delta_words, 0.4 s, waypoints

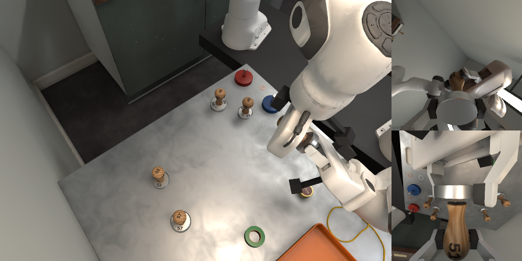R 187 511 294, -14 99 9, -54 0 -84, 33. L 236 540 263, -76 -44 48, -16 -59 -79, 50. Camera 796, 0 88 48, 100 0 0

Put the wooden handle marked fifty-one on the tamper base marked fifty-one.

R right 2 down 2 near 1 tipaway 0 open 13 L right 1 near 1 tipaway 0 close 10
